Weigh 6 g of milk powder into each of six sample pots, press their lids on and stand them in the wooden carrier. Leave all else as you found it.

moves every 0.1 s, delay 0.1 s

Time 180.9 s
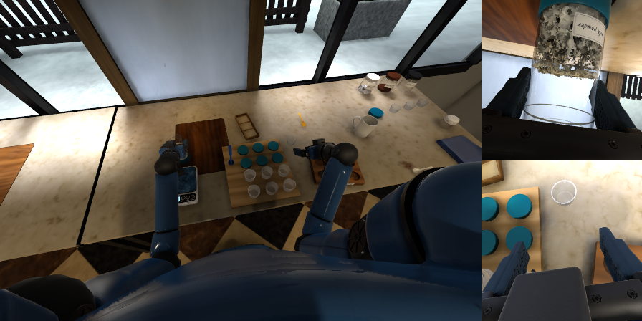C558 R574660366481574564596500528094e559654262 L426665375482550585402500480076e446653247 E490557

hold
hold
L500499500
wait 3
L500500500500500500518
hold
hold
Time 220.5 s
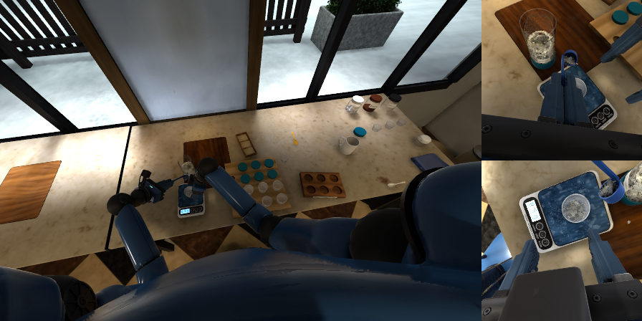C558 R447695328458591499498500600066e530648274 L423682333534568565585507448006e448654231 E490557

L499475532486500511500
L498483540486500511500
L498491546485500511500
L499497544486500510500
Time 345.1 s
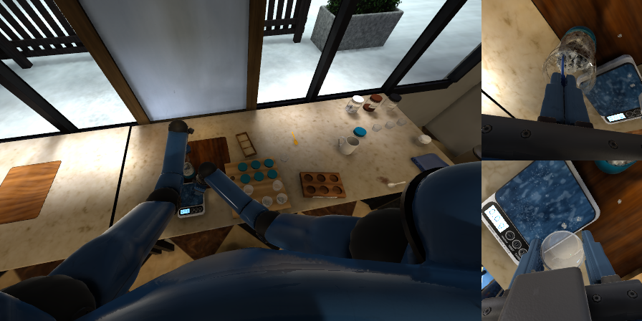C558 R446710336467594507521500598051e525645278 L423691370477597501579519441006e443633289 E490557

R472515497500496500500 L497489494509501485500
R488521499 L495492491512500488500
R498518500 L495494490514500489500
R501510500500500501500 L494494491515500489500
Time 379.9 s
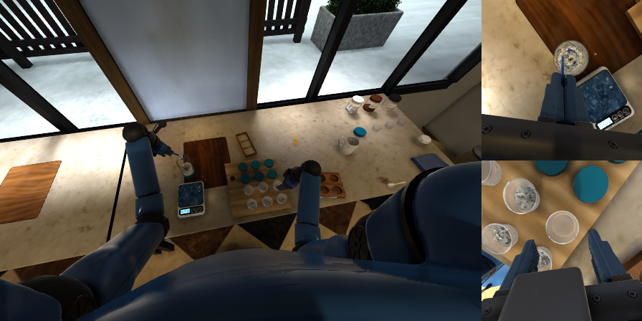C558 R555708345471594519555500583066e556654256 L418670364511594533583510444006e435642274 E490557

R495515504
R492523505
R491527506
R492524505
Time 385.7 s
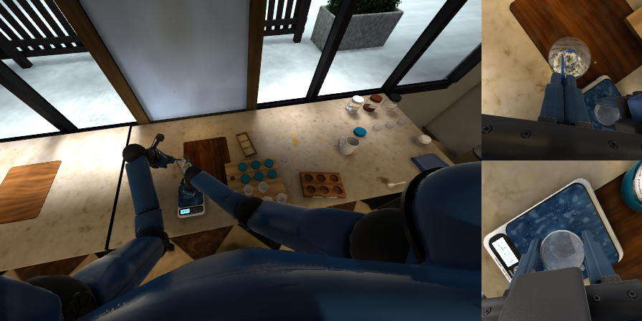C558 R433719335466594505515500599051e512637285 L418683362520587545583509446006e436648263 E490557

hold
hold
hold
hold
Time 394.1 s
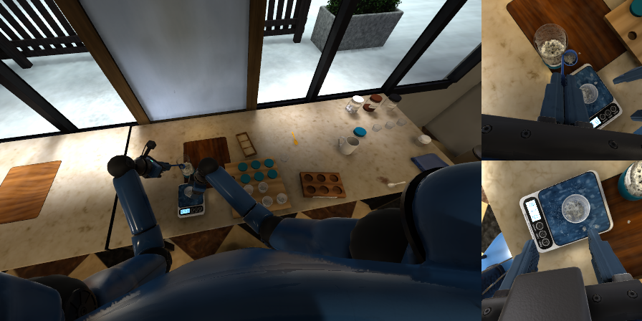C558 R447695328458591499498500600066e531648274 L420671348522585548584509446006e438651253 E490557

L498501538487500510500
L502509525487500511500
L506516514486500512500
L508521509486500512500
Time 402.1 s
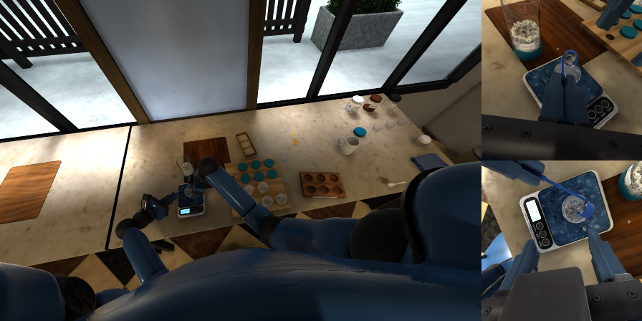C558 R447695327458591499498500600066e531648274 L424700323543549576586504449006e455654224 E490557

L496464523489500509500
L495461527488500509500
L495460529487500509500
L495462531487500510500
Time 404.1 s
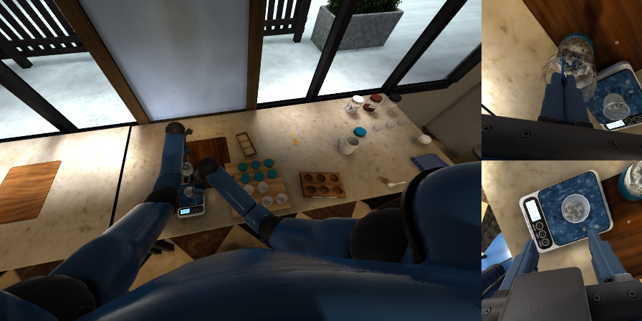C558 R447695327458591499498500600066e531648274 L424696371482598504579517441006e442633289 E490557

L500506497495500498500
L501496495492500498500
L502488495492500498500
L501482496494500498500
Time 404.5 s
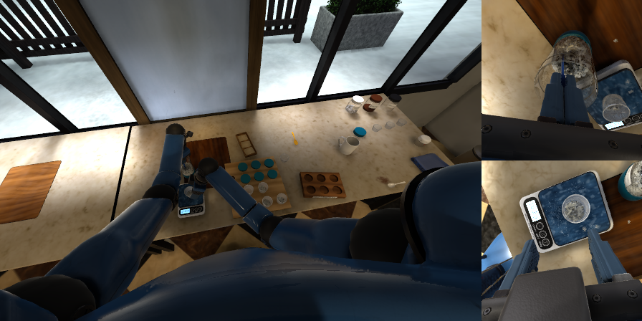C558 R447695328458591499498500600066e531648274 L424700370485599499580512441006e442630293 E490557

L499478498499500497500
L496476499504500496500
L495480499510500496500
L494484498514499495500
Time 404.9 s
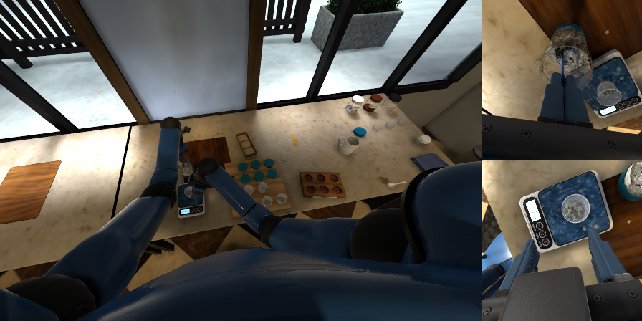C558 R447695327458591499498500600066e531648274 L423691369490599496580506440006e440630292 E490557

L493489495516499493500
L493492492515500490500
L493494491514501489500
L493495491514500489500
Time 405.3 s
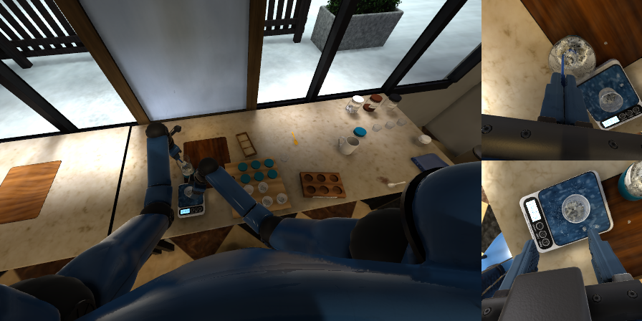C558 R447695327458591499498500600066e531648274 L421686367498599516581511443006e438640279 E490557

L493496491514500489500
L494495492514500489500
L496490495509500493500
L499483498
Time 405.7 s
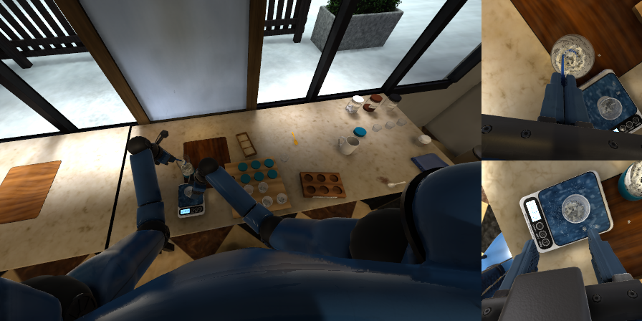C558 R447695327458591499498500600066e531648274 L417683363516591539583509445006e435646266 E490557

L503473502496500503500
L506468502492500506500
L509476490492500506500
L511489475493500505500
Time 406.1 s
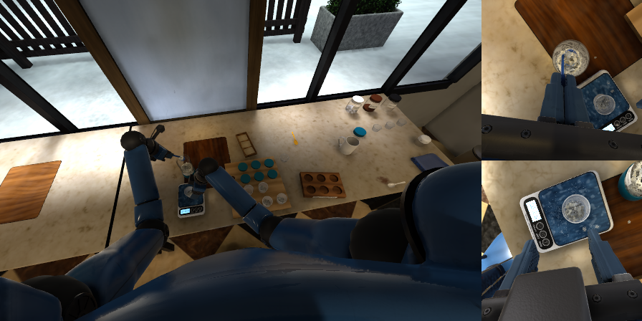C558 R447695328458591499498500600066e531648274 L418672363514592537583510445006e435644270 E490557

L512499465495500504500
L512505463496500503500
L511516464498500501500
L510525467501500499500
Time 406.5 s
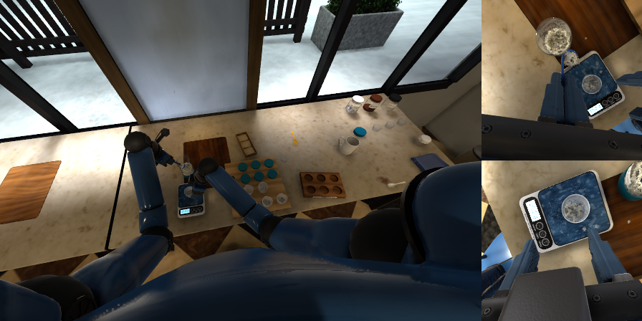C558 R447695327458591499498500600066e531648274 L423671350507595529582511444006e439648263 E490557

L509529470502500498500
L508530472503500497500
L507529474503500497500
L506527477504500497500
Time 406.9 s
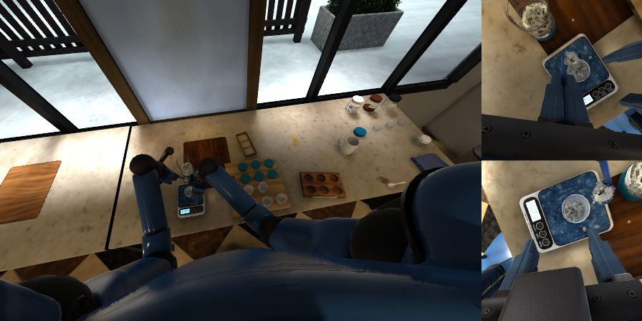C558 R447695327458591499498500600066e531648274 L428683336510594532582510444006e444653245 E490557

L501519484508500494500
L496511489512500490500
L494508492514500489500
L495509493514500490500
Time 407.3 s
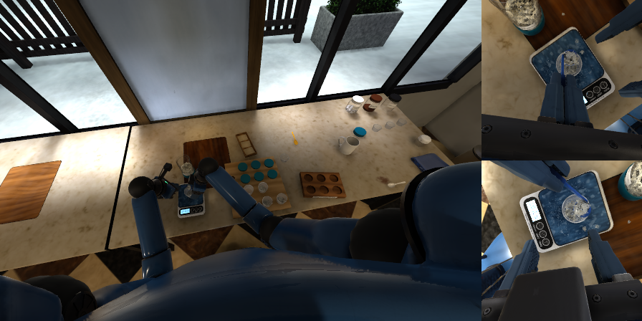C558 R447695328458591499498500600066e530648274 L428691328519589542583509445006e448654231 E490557

L496508494513500491500
L497506496510499493500
L498503498505499496500
L499501500502500499500
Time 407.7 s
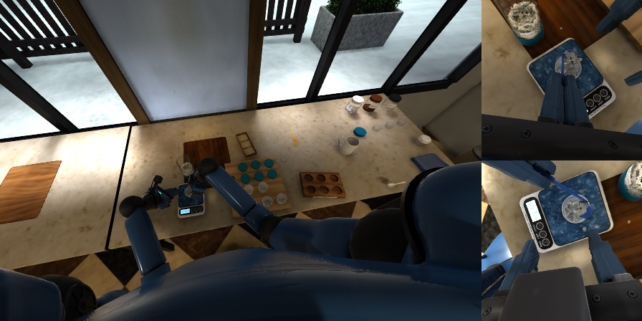C558 R447695328458591499498500600066e531648274 L427695326529577557584508447006e453654224 E490557

hold
hold
hold
hold
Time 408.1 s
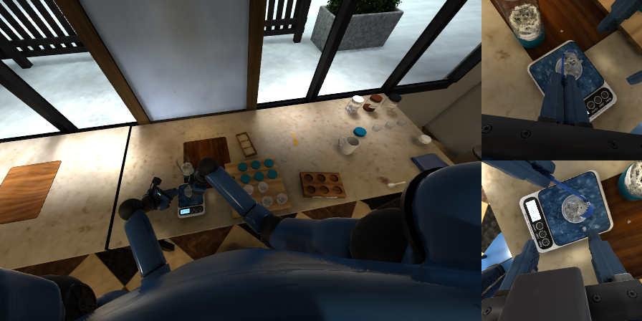C558 R447695327458591499498500600066e531648274 L426695326530574560585508447006e453654224 E490557

hold
hold
L499507496508501493500
L498513494514501488500
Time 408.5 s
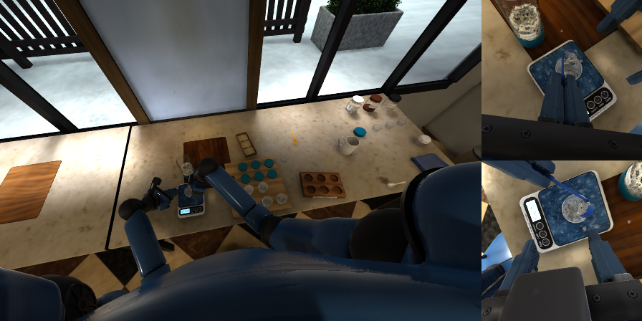C558 R447695328458591499498500600066e531648274 L426695326530574560585508447006e453654224 E490557

L499504498504500497500
L502491503490499508500
L503491504490499508500
L501496502496500503500
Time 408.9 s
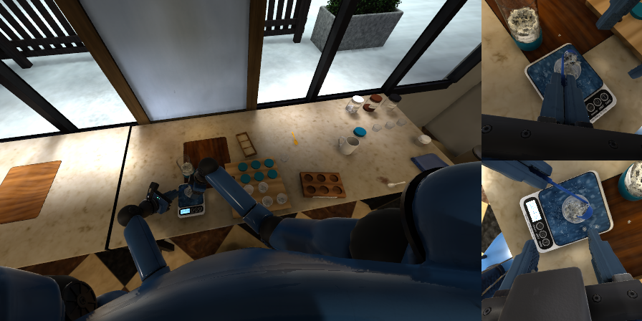C558 R448695328458591499498500600066e531648274 L427697325533571562585507447006e454654224 E490557

L500499500
hold
hold
hold
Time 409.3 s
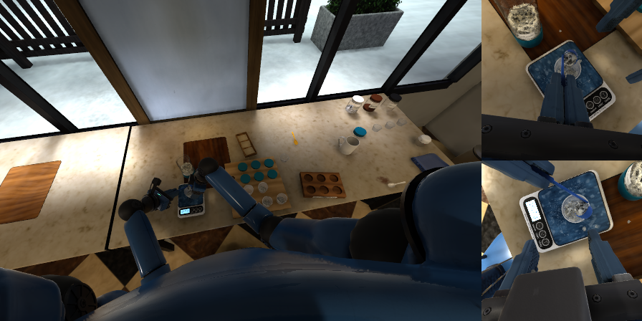C558 R447695327458591499498500600066e530648274 L426696325531574560585507447006e453654224 E490557

hold
L498511496513500490500
L495519492524500482500
L496508495512499491500
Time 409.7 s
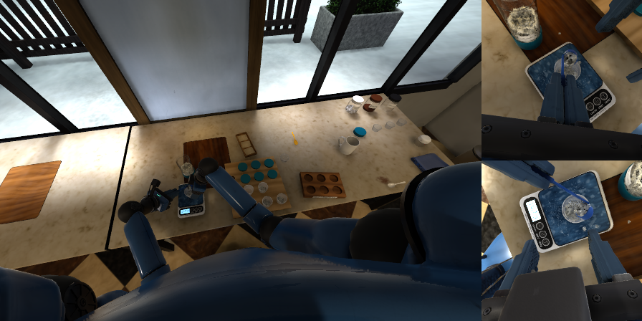C558 R447695327458591499498500600066e531648274 L427696325533571562584507447006e454654224 E490557

L500493502493500506500
L503491504489500509500
L502495502
hold
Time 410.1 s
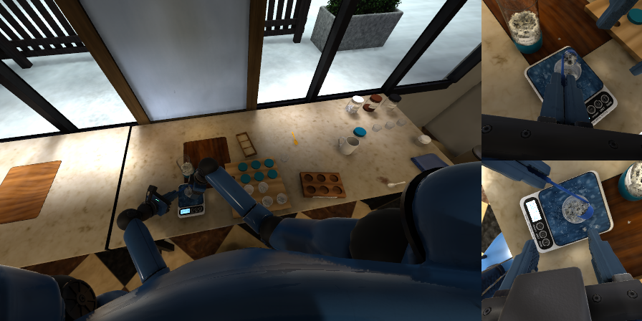C558 R448695328458591499498500600066e531648274 L426698324537563568585506448006e455654223 E490557

hold
hold
hold
L498511496512501490500
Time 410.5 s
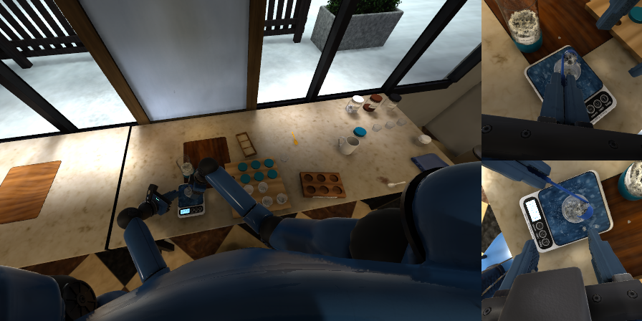C558 R447695327458591499498500600066e531648274 L426698324536565567585506448006e455654223 E490557

L495520493523501481500
L495510496513499490500
L500493502494499506500
L503490503489500509500
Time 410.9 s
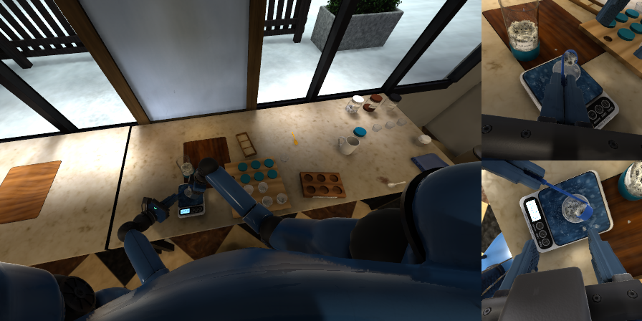C558 R447695327458591499498500600066e531648274 L424702323545544578586503449006e455654225 E490557

hold
L501499500
hold
hold
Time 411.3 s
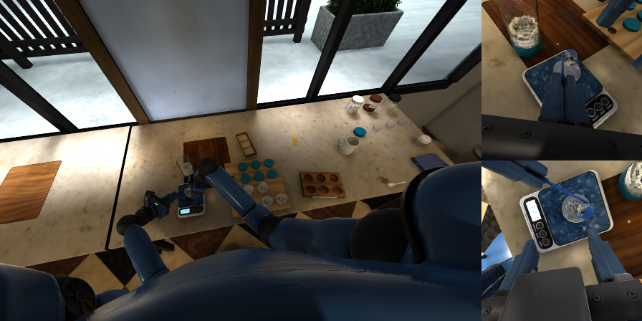C558 R447694328458591499498500600066e530648274 L425700324541555573585505448006e455654224 E490557

hold
hold
L501495501496499504500
L502491502491499507500
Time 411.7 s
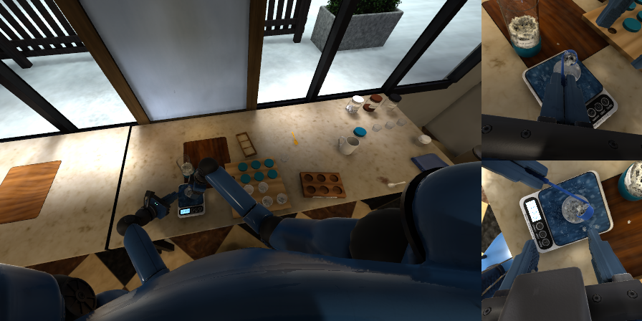C558 R447695327458591499498500600066e531648274 L425700324541555573585505448006e455654224 E490557

L503489504488500509500
L503488505487501510500
L504488506486501511500
L504486508486500510500
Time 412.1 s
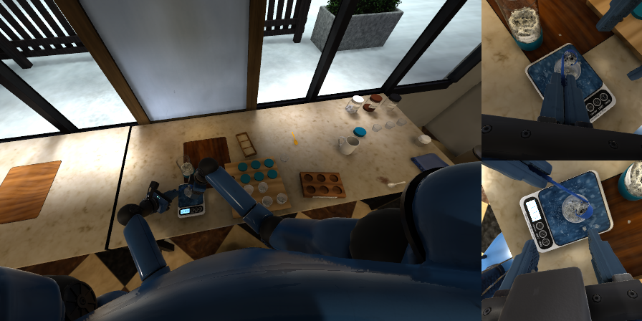C558 R447695328458591499498500600066e530648274 L426696325534569564585507448006e454654224 E490557

L500477515489500508500
L496468523491500507500
L494462528491500507500
L494461531491500507500
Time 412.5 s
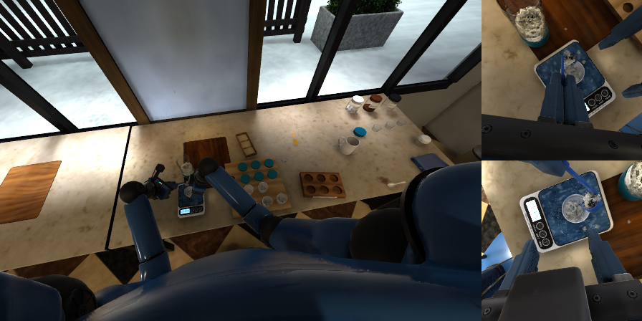C558 R447695328458591499498500600066e531648274 L426686332522585548584509446006e447654234 E490557

L493465536492500506500
L492472541493500505500
L490484545495500504500
L489495545496500503500
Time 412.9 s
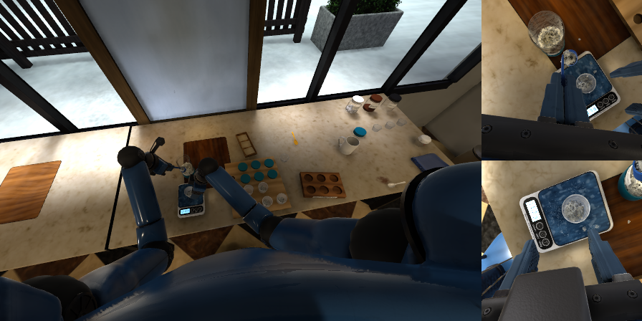C558 R447695327458591499498500600066e531648274 L423672345515591538583510445006e439650257 E490557

L492500536498501502500
L495501523
L497501510500500501500
hold
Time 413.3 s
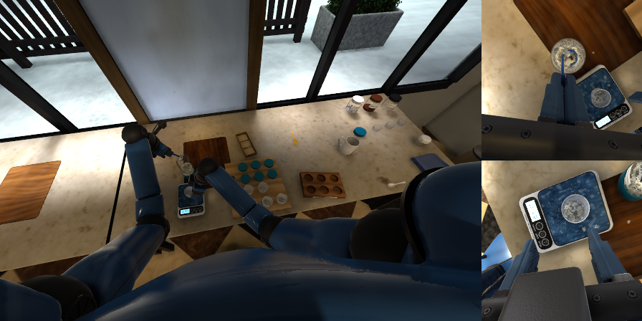C558 R447695327458591499498500600066e531648273 L419670363511594532582509444006e435643272 E490557

hold
hold
hold
hold
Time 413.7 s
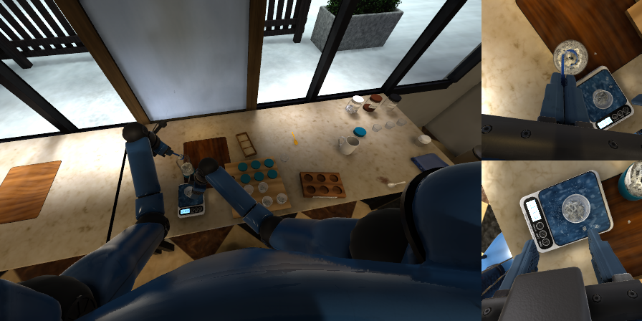C558 R447695328458591499498500600066e531648274 L418670364511594533582510444006e435643274 E490557

R496505503500501500500
R491511506500504498500
R484520510500508496500
R479528513499510495500 L500500500
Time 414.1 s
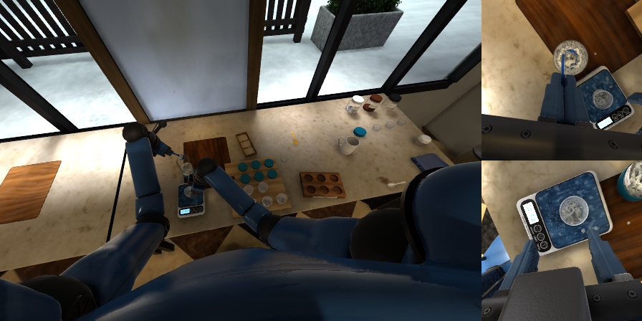C558 R445697329459591500500500600066e529648275 L418670364511594533582510444006e435643273 E490557

R479530512499509496500
R483528510500507497500
R487525506501504498500
R490523503
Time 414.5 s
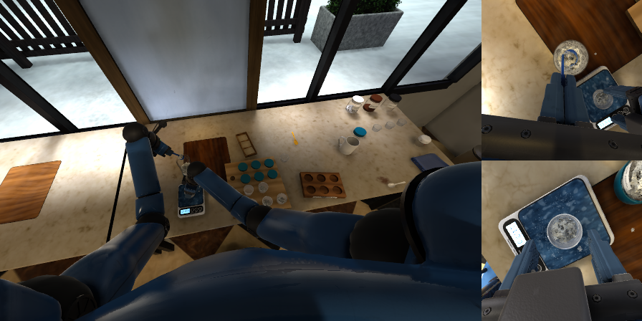C558 R437710334465594504513501599066e519642281 L419670364511594532582510444006e435643273 E490557

R493519501
R495514501
R497508500
R499502500
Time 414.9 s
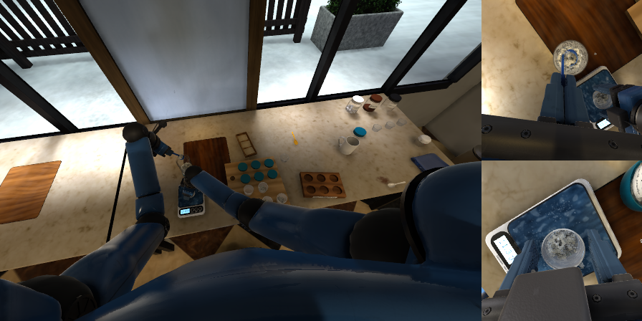C558 R433718335466594505515500599066e512637285 L419670364511594533582510444006e435643273 E490557

hold
R501499500500500500496
hold
hold
hold
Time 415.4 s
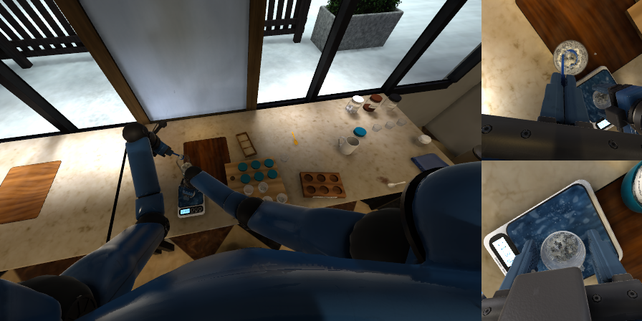C558 R433719335466594505515500599066e512637285 L419670364511594533582510444006e435643273 E490557

R500500500500500500496
hold
R500500500500500500496
hold
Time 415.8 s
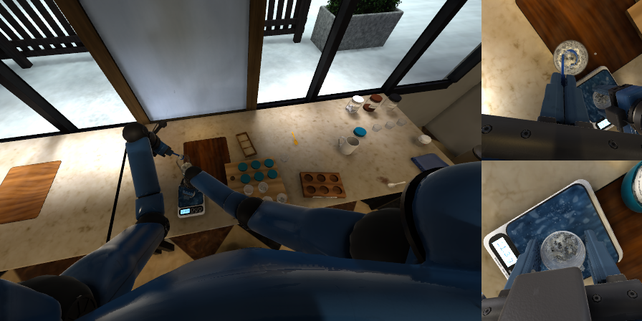C558 R433719335466594505515500599058e512637285 L419670364511594532582510444006e435643273 E490557

R500499499500500500496
hold
R500500500500500500496
hold
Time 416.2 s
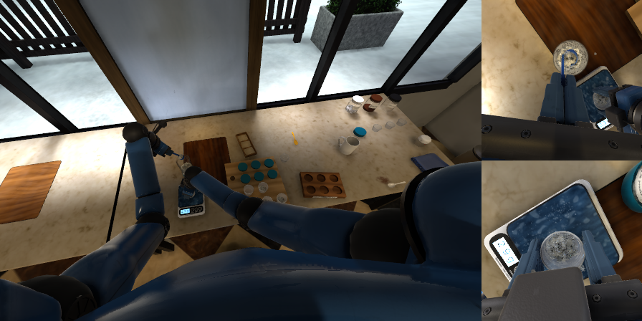C558 R433719335466594505515500599052e512637285 L419670364511594533582510444006e435643273 E490557

hold
hold
R501491500
R503483500500501500500
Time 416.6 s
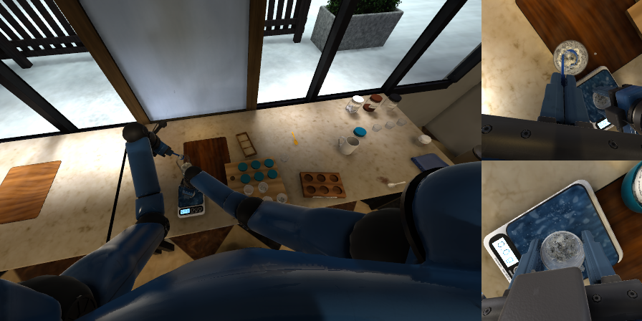C558 R433719335466594505515500599051e512637285 L419670364511594532582510444006e435643273 E490557

R517479501500502500500
R532480503500503500500
R545488504500505500500
R552495505500506500500
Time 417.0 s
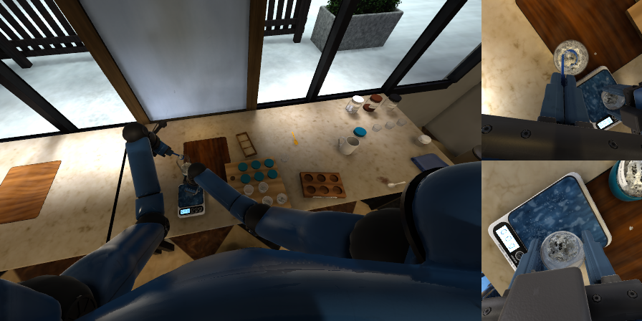C558 R440711336466594506517500598051e521643281 L419670364511594532582510444006e435643273 E490557

R554499505499506500500
R554500505499505500500
R553500505500505499500
R553500505500506499500
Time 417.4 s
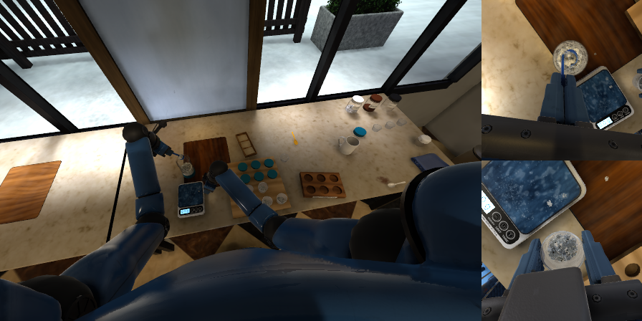C558 R460709338466594508525501597051e535650273 L418670364511594533582510444006e435643273 E490557

R554500505500506500500
R554500505500506500500
R553500505500506499500
R553500505500506499500
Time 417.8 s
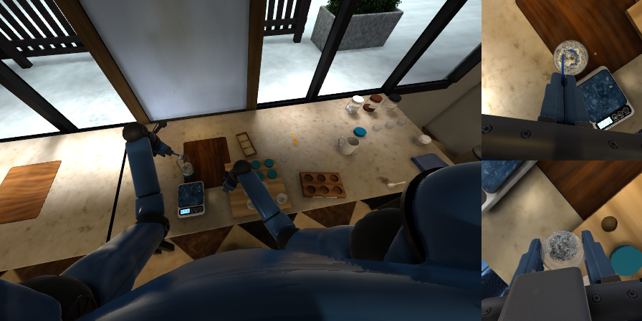C558 R484709341467594511533501594051e547653265 L419670364511594533582510444006e435643273 E490557

R553500505500506499500
R553500505500505499500
R553499505500505500500
R553499506501506500500
